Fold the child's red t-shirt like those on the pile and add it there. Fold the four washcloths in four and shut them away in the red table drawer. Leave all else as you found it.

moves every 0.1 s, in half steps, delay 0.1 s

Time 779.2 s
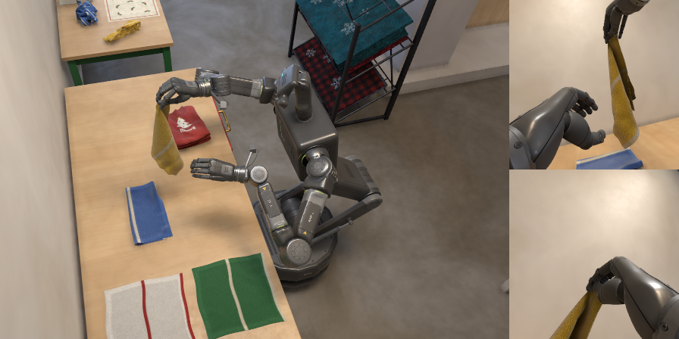C552 R433774530420550466454413480000t514561615i522546622m505551623r487549622l472551609e466817614 L464832513420550532559575531041t515481624i521425625m504424625r487424622l472422609e551858440

R491476480500516500500e516468463 L477466511521484497500t500499500i500501500r500502500e437494530
R489478481500518500500 L478466510523484496500t500495500i500502500l500501500
R492474482499518503500 L478464510523484496500t501489498i500506499m500503499r500502500l500502500
R491476480498518501500 L479464512523486496500t500499500i500501500m500501500
R489476481500518500500 L478466513521486497500t500495499i500503500m500502500r500501500
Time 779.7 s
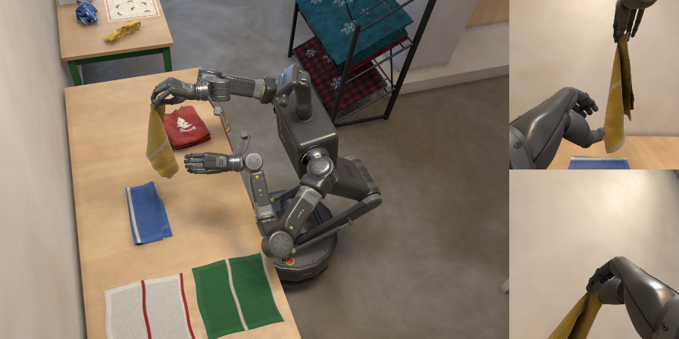C552 R430769525416550478452413487000t514561615i522546622m504551623r487549622l472551609e469810604 L458824515417547532556565552032t515475624i521428625m504427625r487427622l472424609e535857448

R489476481500518500500 L478466513521486497500t499506501i500499501m500501501r500501500
R489476481500518500500 L477464511523484496500t500504501r500501500l500501500
R489476481498516501500 L478464510523484496500m500501500r500501500
R490478483498516501500e530468464 L479466512521484497500t500501500m500501500r500501500l500501500
R494482485501514502500e529468474 L483472510517488497500i500501500
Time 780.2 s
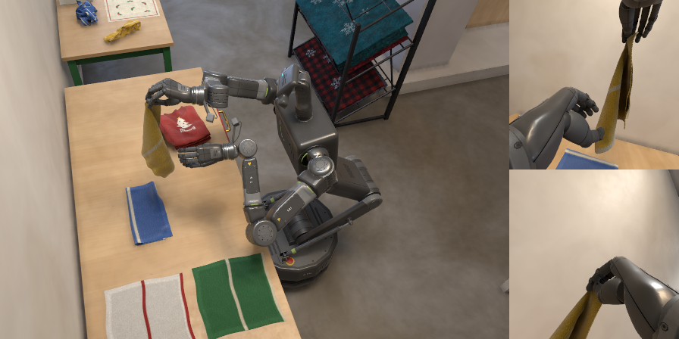C552 R426763520414550492450414495000t514561615i522546622m504551623r487549622l472551609e477802591 L451815517415543530550549571033t515477624i521429626m504429625r487428622l472426609e519853461

R495484491501510502500e523474480 L486478508512492497500
R500488496500506500500e515486486 L494486506508496498500
R500496500
hold
hold
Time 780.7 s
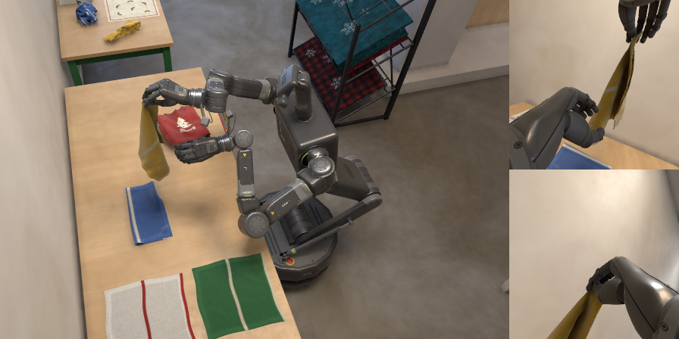C552 R425761517414550498450414498000t514561615i522546622m504551623r487549622l472551609e480798588 L449812518414543529547542578032t515477624i521430626m504429625r487429622l472427609e516851464

L501498502
R502496503
hold
hold
hold
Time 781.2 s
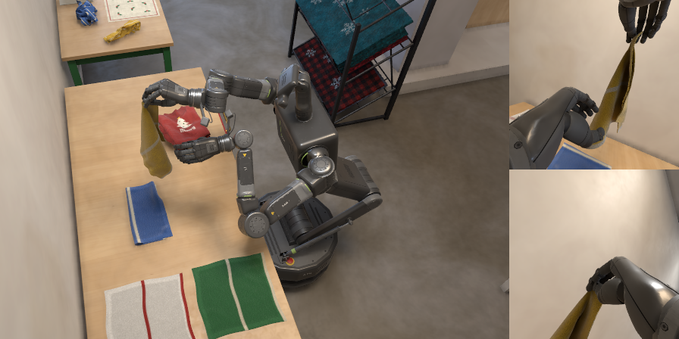C552 R425761517414550498450414498000t514561615i522546622m504551623r487549622l472551609e480798588 L449812518414543529547542578032t515477624i521430626m504429625r487429622l472427609e516851464

hold
hold
hold
hold
hold
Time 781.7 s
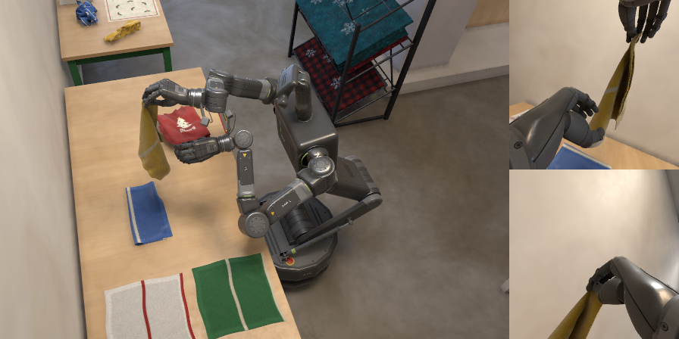C552 R425761517414550498450414498000t514561615i522546622m504551623r487549622l472551609e480798588 L449812518414543529547542578032t515477624i521430626m504429625r487429622l472427609e516851464

hold
hold
hold
hold
hold
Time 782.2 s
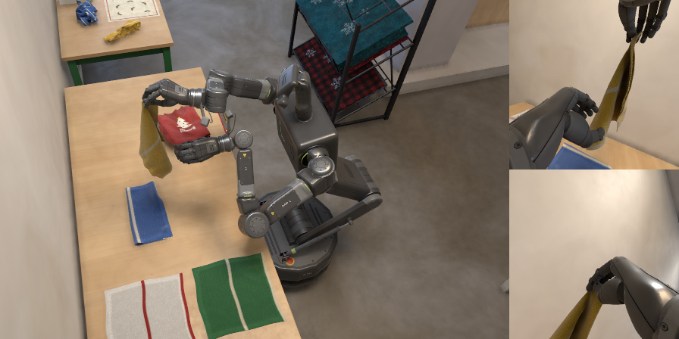C552 R425761517414550498450414498000t514561615i522546622m504551623r487549622l472551609e480798588 L449812518414543529547542578032t515477624i521430626m504429625r487429622l472427609e516851464

hold
hold
hold
hold
hold
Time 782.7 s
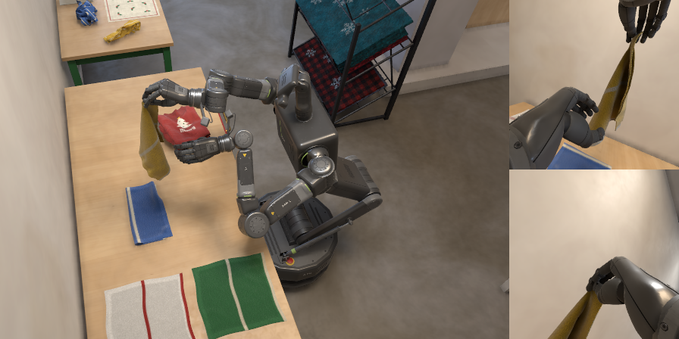C552 R425761517414550498450414498000t514561615i522546622m504551623r487549622l472551609e480798588 L449812518414543529547542578032t515477624i521430626m504429625r487429622l472427609e516851464

hold
hold
hold
hold
hold
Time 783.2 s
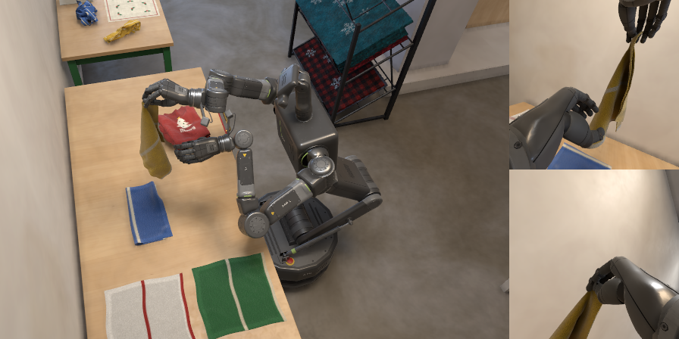C552 R425761517414550498450414498000t514561615i522546622m504551623r487549622l472551609e480798588 L449812518414543529547542578032t515477624i521430626m504429625r487429622l472427609e516851464

hold
hold
hold
hold
hold
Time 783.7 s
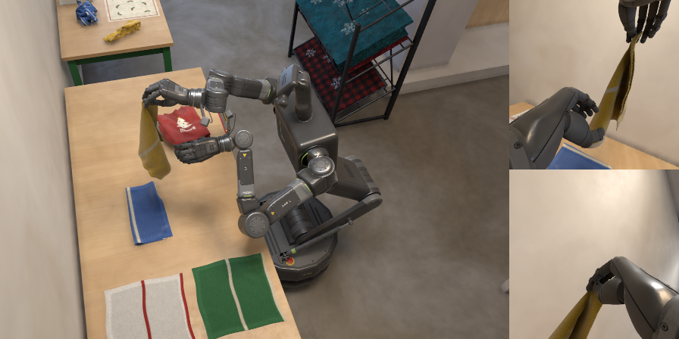C552 R425761517414550498450414498000t514561615i522546622m504551623r487549622l472551609e480798588 L449812518414543529547542578032t515477624i521430626m504429625r487429622l472427609e516851464

hold
hold
hold
hold
hold
hold
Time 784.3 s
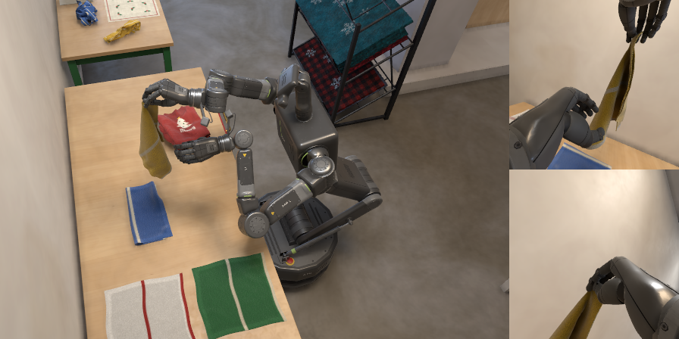C552 R425761517414550498450414498000t514561615i522546622m504551623r487549622l472551609e480798588 L449812518414543529547542578032t515477624i521430626m504429625r487429622l472427609e516851464

hold
hold
hold
hold
hold
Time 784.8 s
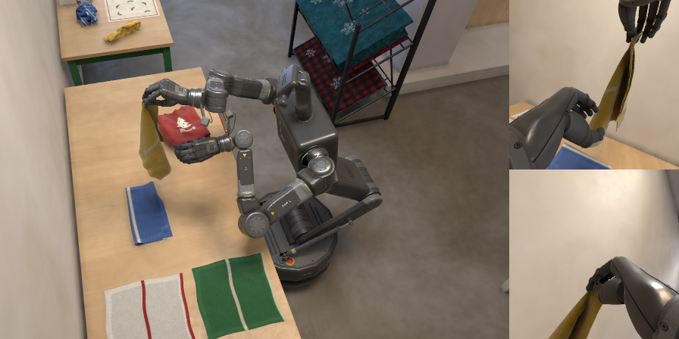C552 R425761517414550498450414498000t514561615i522546622m504551623r487549622l472551609e480798588 L449812518414543529547542578032t515477624i521430626m504429625r487429622l472427609e516851464

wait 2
R501498506500502500500 L502502503501498502500
R502498511500506500500e505490504 L503506505505496504500r500501500l500501500
R502498515500510500500e508484507 L502514511507492508500m500501500
R502496520498512501500e509484504 L502518515510490508500t500499500i500501500r500501500l500501500e495516512
R502498520500512500500e507488500 L503522517510490508500t500497500i500503500
R502496520500514500500e511486498 L502520515510490508500t500499500i500501500m500501500r500501500l500501500
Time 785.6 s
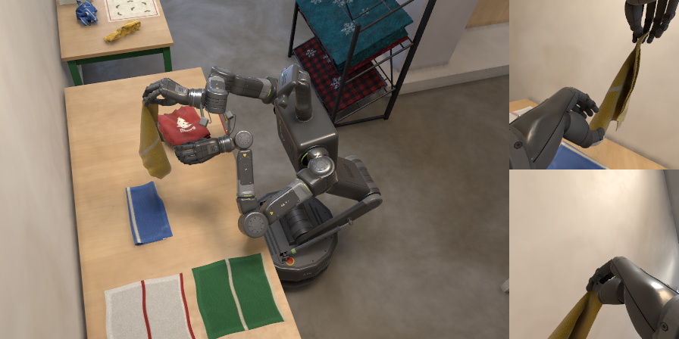C552 R425761520413550503450413502000t514561615i522546622m504551623r487549622l472551609e482795589 L449815520411537526541540582031t515476624i521431626m504430625r487430622l472427609e515855466

R503498517500514500500e511488496 L499518514510492508500
R503498517500514500500e513486495 L498518517510492508500
R502498515500514500500e514486492 L498516517511490507500
R501496513500514500500e515488489 L498514517511490510500t500499500i500501500m500501500r500501500l501501500
R503496510500514500500e517488485 L498510517511490510500t500497500i500503500
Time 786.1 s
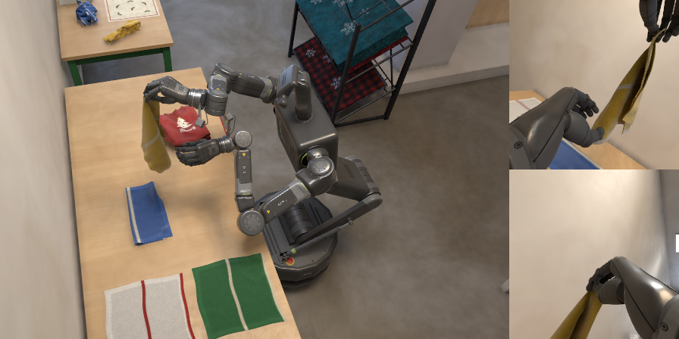C552 R425761524414550513450413507000t514561615i522546622m504551623r487549622l472551609e484792588 L448819522407529522532536588029t515475624i521431626m504431625r487431622l472428609e513859471

R504498507500514500500e519490484 L498512517510490508500t500499500i500501500m500501500l500501500
R502498503500512500500e518492483 L497508518511492507500t500498500i500502500m500501500l500501500
R502498503500508500500 L495506519510492508500t500501500i500500499r500501500l500501500
L489504518510492508500t499500500i500500499
L483506519508492507500t500501500r500501500l500501500
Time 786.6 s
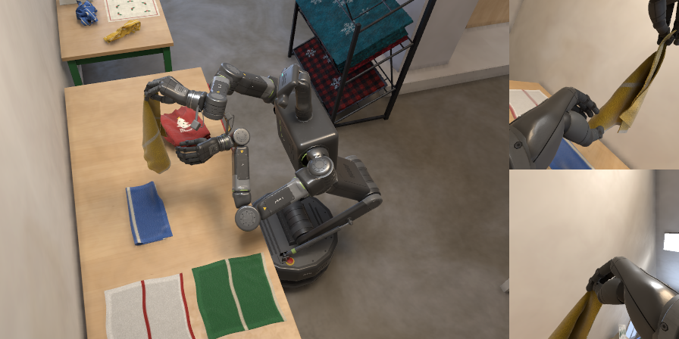C552 R425761525416550521451413512000t514561615i522546622m504551624r487549622l472551609e488789585 L447822526403520517522529593025t515474624i521434625m504433625r488432622l472430609e510862478

L478504518508492507500t500496499i500502500m500501500
L473504518508492507500t500499500i500500501r500501500l500501500
L470502515508492507500t500496499i500500501
L468502516508494507500t501490498i500503499m500503499l500501500
L473500513506494506500t500500501i500501500m500501500
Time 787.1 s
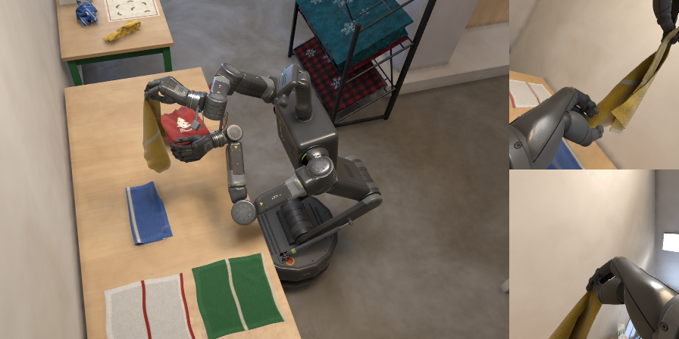C552 R425761525416550522451413512000t514561615i522546622m504551624r487549622l472551609e488789585 L441823530402514512515524596023t515472624i521434626m504433625r488433622l472431609e508864484

L480500509505496504500t500497499i500504499m500502499
L490498506t499506502i500498501m500499501e494494506
Lt500504501
hold
hold
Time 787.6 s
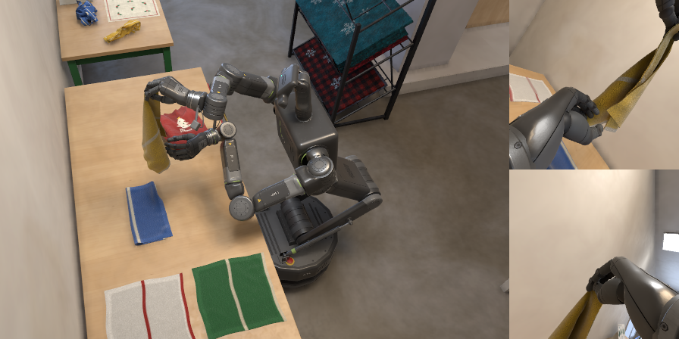C552 R425761525416550521451413512000t514561615i522546622m504551624r487549622l472551609e488789585 L436823531401510509511520597023t515472624i521434626m504434626r488433622l472431610e506863488

hold
hold
hold
hold
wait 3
L489498509
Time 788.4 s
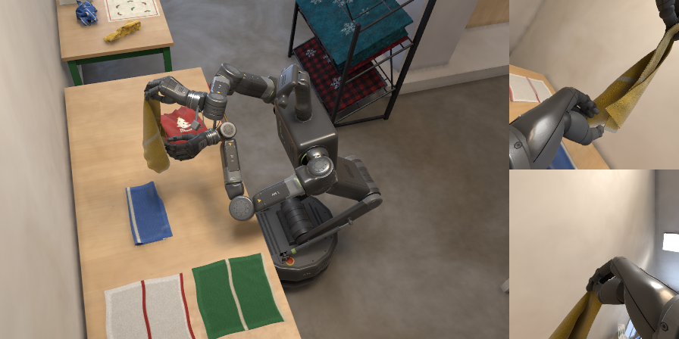C552 R425761525416550521451413512000t514561615i522546622m504551624r487549622l472551609e488789585 L436823531401511509511521597023t515472625i521434626m504434626r488433622l472431610e506863488

L476498514
L470498520
L470498520
L475496517
L479496515
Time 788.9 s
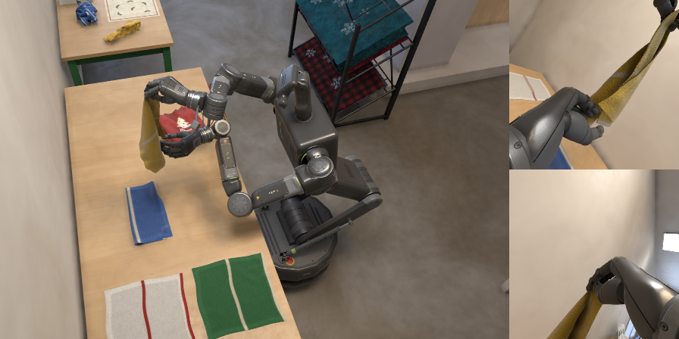C552 R425761525416550521451413512000t514561615i522546622m504551624r487549622l472551609e488789585 L430823535401511509511521597023t515472625i521434626m504434626r488433622l472431610e505863492

L484496509
L490498506
hold
hold
hold
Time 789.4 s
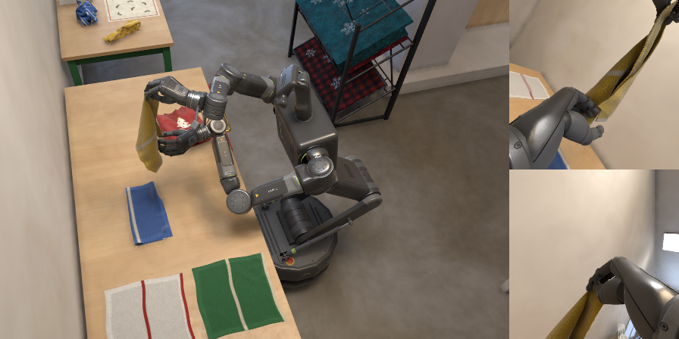C552 R425761525416550521451413512000t514561615i522546622m504551624r487549622l472551609e488789585 L426823536401511509511521597023t515472625i521434626m504434626r488433622l472431610e504862494

Lt500497499i500503499m500502499r500506500l500506500
Lt500491498i500505499m500503499r500507500l500507500
Lt500498500i500502500m500502500r500504500l500504500
L502496499t501490497i500505498m500503499r500503500l500502500
Lt500502501i500501500m500501500r500499500l500499500
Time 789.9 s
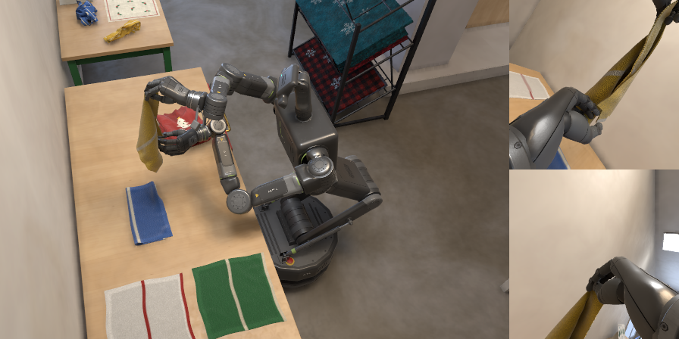C552 R425761525416550521451413512000t514561615i522546622m504551624r487549622l472551609e488789585 L427823536401511509511521597015t515467624i521437625m504436625r488439622l472437610e504862494

Lt500494498i500504499m500502499r500503500l500503500
Lt501485495i499508498m500504499r500502500
Lt500502501i500498501m500499501r500499500l501500500
Lt500496499i500501500m500501500r500501500l501501500
L502498499t499509504i501497502m500500501r500499500l500499500
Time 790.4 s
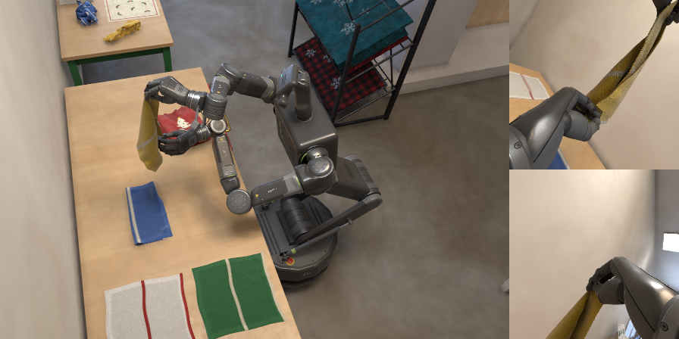C552 R425761525416550521451413512000t514561615i522546622m504551624r487549622l472551609e488789585 L427823536401511509511521597004t516459622i521442624m504439625r488440622l472439610e504862494

Lt500498500i500502500m500502500r500503500l500503500
Lt502486494i500508497m500505498r500503500
Lt500501501i500502500m500504500r500502500l500501500
Lt500500501i500501500m500501500r500503500l500502500
Lt499508503i500498501m500499501r500499500l500499500
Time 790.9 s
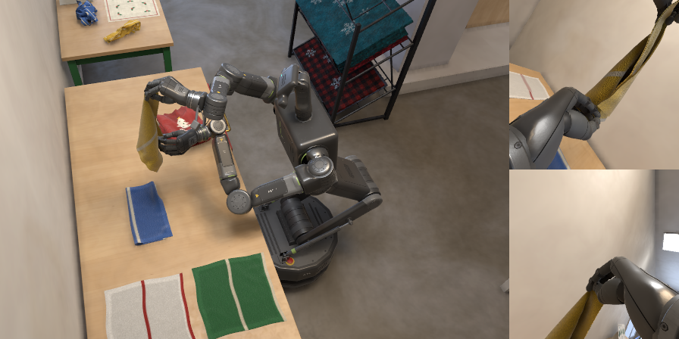C552 R425761525416550521451413512000t514561615i522546622m504551624r487549622l472551609e488789585 L426823536401511509511521597000t516458622i521444624m504443624r488443622l472441610e504862494

L502498499t500498499i500501500m500501500r500503500l500503500
Lt501488495i499506498m500504499r500503500l500503500
Lt500498501i500503501m500504501r500506500l500506500
Li500502501m500503501r500506500l500506500
Li500504501m500503501r500506500l500506499
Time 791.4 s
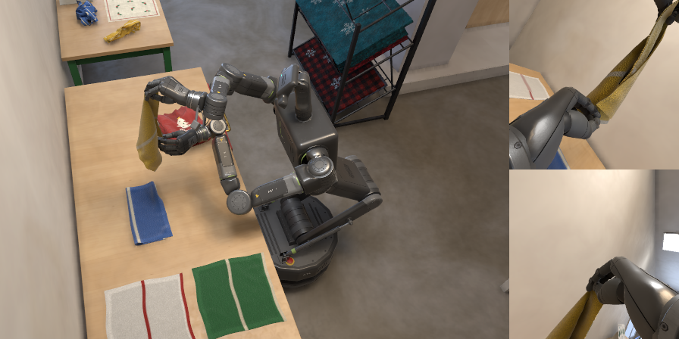C552 R425761525416550521451413512000t514561615i522546622m504551624r487549622l472551609e488789585 L426823536401511509511521597000t515458624i521445626m504446625r487449622l472447610e504862494

Lt500497501i500506500m500505500
Lt500495500i500507498m500505500
Lm500505500
Lt501489496i499507497m500503498
Lt503475489i498514494m501506496
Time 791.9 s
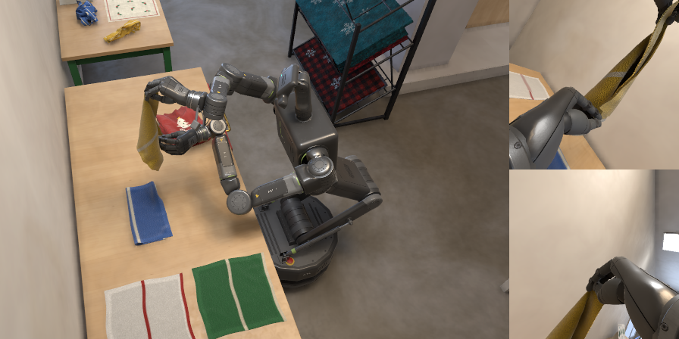C552 R425761525416550521451413512000t514561615i522546622m504551624r487549622l472551609e488789585 L426823536401511509511521597000t515458625i521449626m504451626r487453622l472451609e504862494

Lt505463480i497522490m501509494
Lt506462478i498524489m501510494
hold
hold
Lm501511494
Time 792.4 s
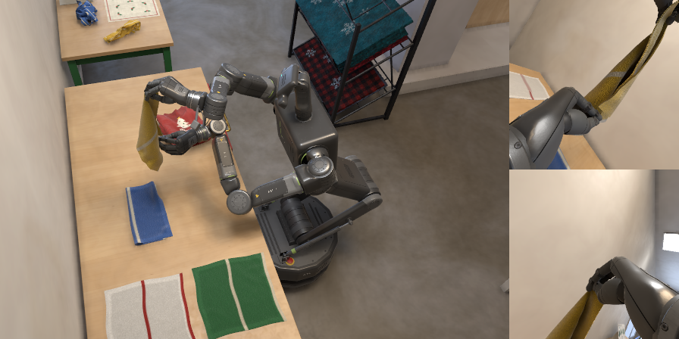C552 R425761525416550521451413512000t514561615i522546622m504551624r487549622l472551609e488789585 L426823536401511509511521597000t513453623i522450625m504451625r487453622l472451609e504862494

hold
hold
L503496501
hold
hold
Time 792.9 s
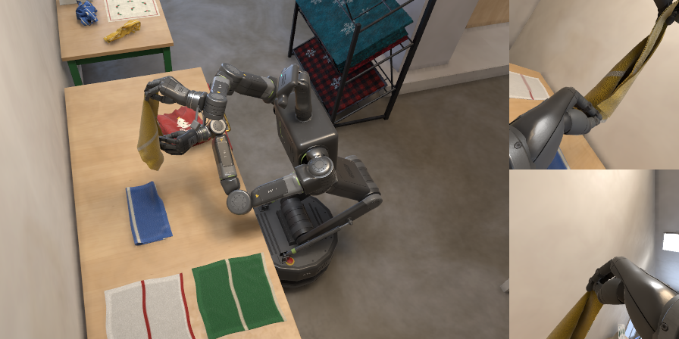C552 R425761525416550521451413512000t514561615i522546622m504551624r487549622l472551609e488789585 L426823536401511509511521597000t515453624i522450626m507450626r487453622l472451609e504862494

L503498501
hold
hold
hold
hold
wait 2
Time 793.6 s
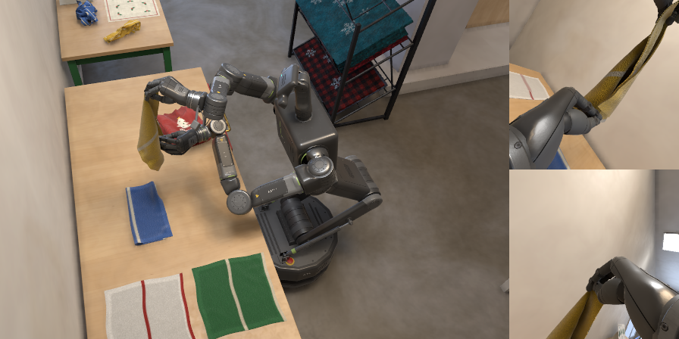C552 R425761525416550521451413512000t514561615i522546622m504551624r487549622l472551609e488789585 L427823536401511509511521597000t515453624i522450626m507450626r487453622l472451609e504862494

hold
hold
hold
hold
hold
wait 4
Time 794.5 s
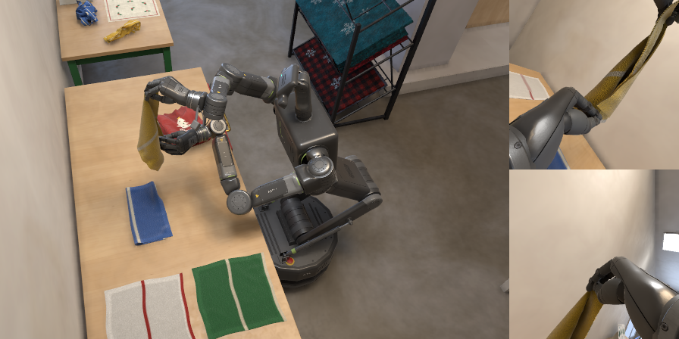C552 R425761525416550521451413512000t514561615i522546622m504551624r487549622l472551609e488789585 L427823535401511509511521597000t515453624i522450626m507450626r487453622l472451609e504862494

hold
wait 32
R501498502498502501500e506494499 L504498500503498501500t505468482i497521490m498511494
Re508490498 L508498498507496500500t504472485i497519491m498509495
R502496499500504500500 L512498497514496501500t503480490i498513494m498506496r500498500l500498501
R502496499500504500500 L514496496519496501500t502494497i499505497m499502498r500496500l500496501e497502511
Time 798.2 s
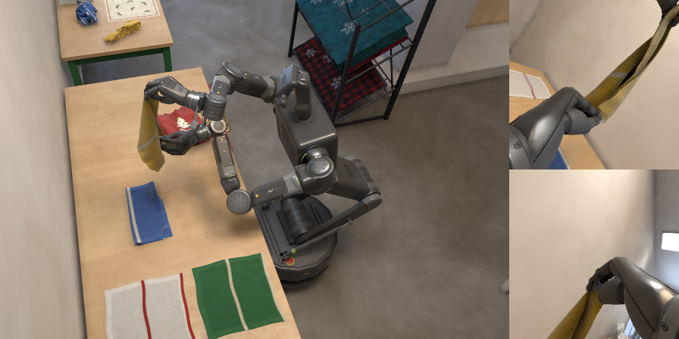C552 R425761525416550522452413513000t514561615i522546622m504551624r487549622l472551609e489788585 L427823535401510508510517598000t514453623i522449626m505450626r487453622l472451609e504862494

R502498499500504500500 L514498496521494500500t501510501i500492501m500491501r500490500l500491500e497500511
R500498500500506500500 L513498495519492501500t501506501i499499500m500497500r500495500l500496500e497492506
R500498500 L514498496520494502500t501510501i500494500m500493500r500492500l500493500e496484500
R500500500500506500500 L514498496522494501500t501504500i499499499m500499499r500498500l501498500e495480496
L515498494521494500500t500508501i499493500m500493500r500493500l500494500e496486500
